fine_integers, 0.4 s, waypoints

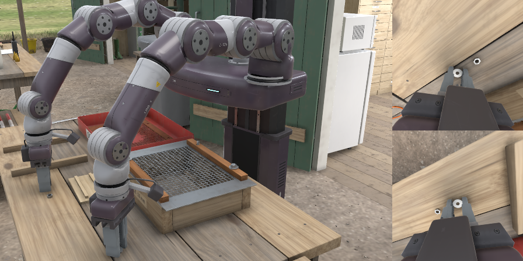R 566 -156 12, 1 0 -100, -47 -88 0, 23. L 588 211 12, 1 0 -100, -88 -48 -1, 21. Base. Camera 979 843 532, -66 -67 -34, -71 70 0
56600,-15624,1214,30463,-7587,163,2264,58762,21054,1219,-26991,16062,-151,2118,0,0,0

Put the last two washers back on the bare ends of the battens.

56575,-15605,1987,30538,-7466,191,0,58772,21088,1156,-26993,16053,-187,46,6,-3,-4
